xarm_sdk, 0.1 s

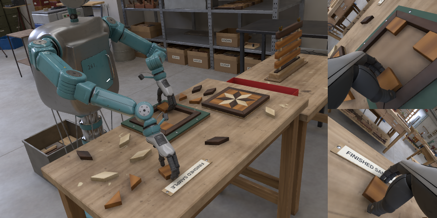R 664 -360 21, 0 0 -100, 84 -55 0, 69, tips 15 5 124, 21 89 126, 4 89 125. L 441 77 39, -23 7 -97, -92 32 24, 51, tips 16 -14 125, 21 -79 125, 5 -80 125. Base. Camera 1106 -1129 687, -44 79 -43, 89 44 -12
right.set_servo_cartesian([664.2, -360.2, 20.9, -179.9, 0.1, 56.7])
right.set_gripper_position(612)
right.move_thumb(14.8, 4.6, 124.4)
right.move_index(20.9, 88.6, 125.6)
right.move_middle(4.0, 88.8, 125.4)
left.set_servo_cartesian([440.6, 77.0, 39.5, 166.2, -0.3, -109.1])
left.set_gripper_position(451)
left.move_thumb(15.9, -13.6, 124.6)
left.move_index(21.0, -79.4, 125.1)
left.move_middle(4.7, -79.7, 125.2)
base.move(0.0, 0.0, 0.0)

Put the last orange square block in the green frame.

right.set_servo_cartesian([664.3, -360.2, 21.2, -179.9, 0.0, 56.7])
right.set_gripper_position(615)
right.move_thumb(14.9, 4.4, 124.5)
right.move_index(20.8, 88.7, 125.6)
right.move_middle(4.0, 89.3, 125.4)
left.set_servo_cartesian([440.7, 77.6, 39.5, 166.2, -0.3, -109.1])
left.set_gripper_position(323)
left.move_thumb(15.6, -24.6, 123.6)
left.move_index(20.7, -72.4, 124.4)
left.move_middle(4.9, -75.5, 124.3)
